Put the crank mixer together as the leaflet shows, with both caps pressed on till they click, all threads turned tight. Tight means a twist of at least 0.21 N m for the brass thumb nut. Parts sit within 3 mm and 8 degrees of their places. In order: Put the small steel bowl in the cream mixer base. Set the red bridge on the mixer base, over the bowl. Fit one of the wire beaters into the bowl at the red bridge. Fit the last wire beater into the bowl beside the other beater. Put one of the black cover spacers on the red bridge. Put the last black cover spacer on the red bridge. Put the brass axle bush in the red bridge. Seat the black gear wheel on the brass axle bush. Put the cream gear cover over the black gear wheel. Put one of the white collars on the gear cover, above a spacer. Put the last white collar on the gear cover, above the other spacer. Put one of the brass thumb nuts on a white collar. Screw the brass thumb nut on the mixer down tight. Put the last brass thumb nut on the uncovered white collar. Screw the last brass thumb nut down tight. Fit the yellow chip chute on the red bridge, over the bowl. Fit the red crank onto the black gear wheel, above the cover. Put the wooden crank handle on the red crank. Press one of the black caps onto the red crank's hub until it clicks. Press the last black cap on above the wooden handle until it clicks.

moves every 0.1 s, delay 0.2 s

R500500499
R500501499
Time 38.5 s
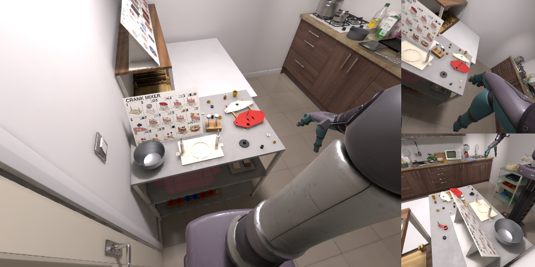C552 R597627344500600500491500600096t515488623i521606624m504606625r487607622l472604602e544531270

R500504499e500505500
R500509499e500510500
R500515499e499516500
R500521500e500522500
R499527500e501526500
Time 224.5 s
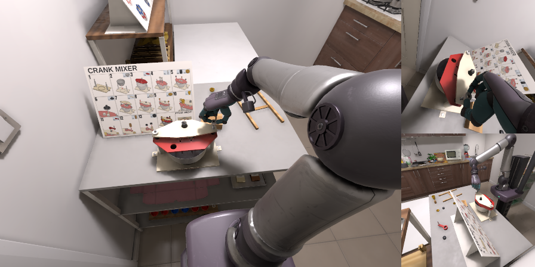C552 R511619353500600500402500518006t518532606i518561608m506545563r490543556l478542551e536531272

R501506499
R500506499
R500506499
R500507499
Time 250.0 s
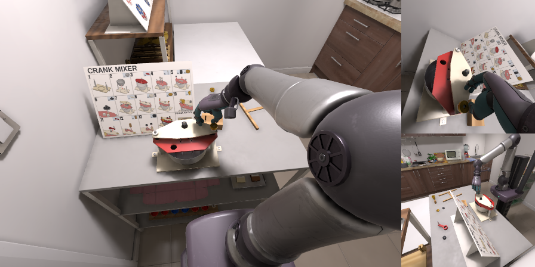C552 R505619353500600501409500542025t495534619i524574626m506574625r490540566l479539560e533530264

R502503518t531478504
R514504517t532484502
R524504507t528490501
R528504495t525493499
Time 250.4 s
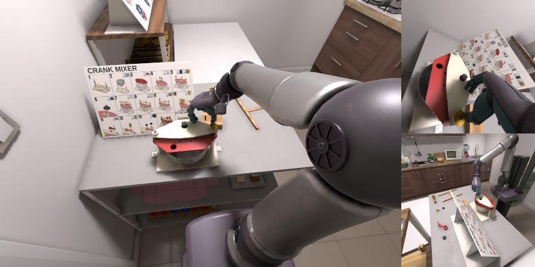C552 R501619357501600501409501541048t500512623i524574626m506574625r490540566l479539560e534530269

R525503482t520493499
R515502473t518494499
R500500473t503505500
R488501478t488512501
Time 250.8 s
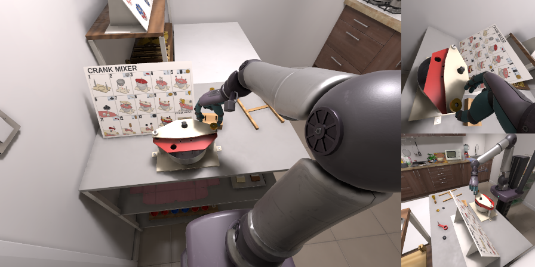C552 R507620358501600500409501541054t525505624i524574626m506574625r490540566l479539560e534530270

R479500488t484512501
R475500499t488510500
R480500512
R488500522t497503500
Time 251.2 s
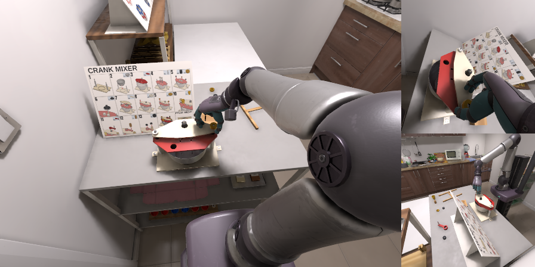C552 R505620351500600500409500542045t521514625i524574626m506574625r490540566l479539560e532530264

R502500526
R514500524t493502499
R525500515t490500499
R531500505t485497500
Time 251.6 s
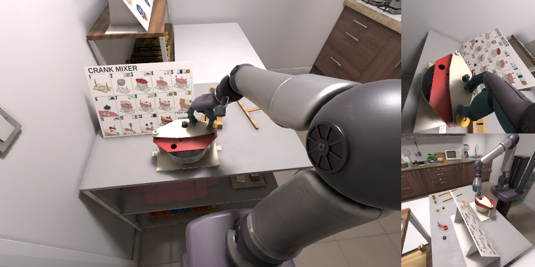C552 R500620356500600499409501542039t523521625i524574626m506574625r490540566l479539560e534530269

R529500493t482492501
R525501484t479483503
R520503482t479474504
R518503484t481466505
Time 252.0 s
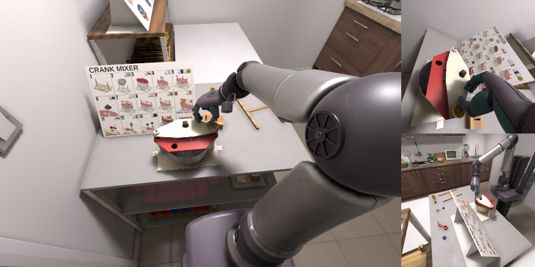C552 R506620358500600499410500543021t526539620i524574626m506574625r490540566l479539560e535530270

Rt484456506
Rt494473509i500494500m500495500
Rt501479510
Rt502480510i500494500m500495500
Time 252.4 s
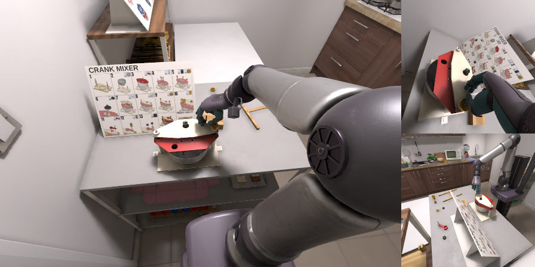C552 R508620353500600500409500542009t512551615i524574626m506574625r490540566l479539560e534530265

Rt501480510i500494500m500495500
Rt500480510i500494500m500495500
Rt500480510i500494500m500495500
Rt499481510i500494500m500495500
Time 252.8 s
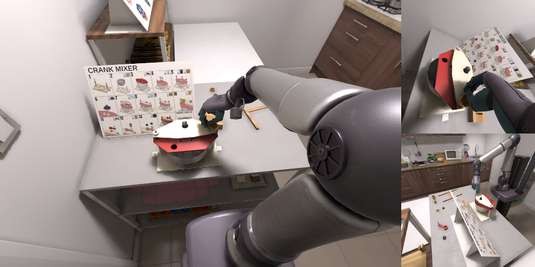C552 R510620353500600500409500542000t515559614i524567626m506568625r490540566l479539560e534530265

Rt499481510i499493500m500495500
Rt499482509i499492499m500494499
Rt500483509i499491499m500493499
Ri499490498m500492498
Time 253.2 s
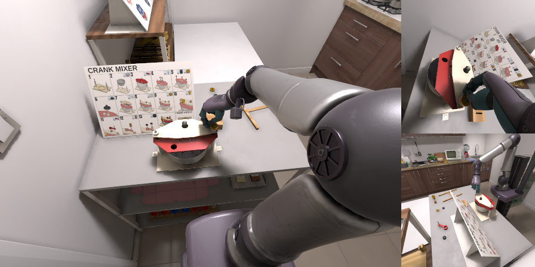C552 R510620353500600500409500542000t515560616i525563627m506565626r490540566l479539560e533530265

Rt500483508i499490499m500492499
Ri499490498m500491498
Rm500490498
Rm500489497
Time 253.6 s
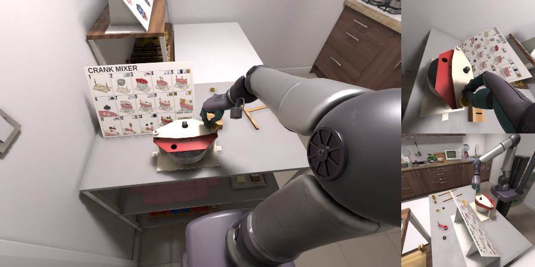C552 R510620353500600500409500542000t515560617i526560627m506564627r490540566l479539560e533530265

Rt499483506m500488497
Ri498494499m500488497
R507502496t499485505i498493498m499491495
Rt500494502i496488496m499486493r500500498l500500498
Rt501504498i495483494m498481490r500500497
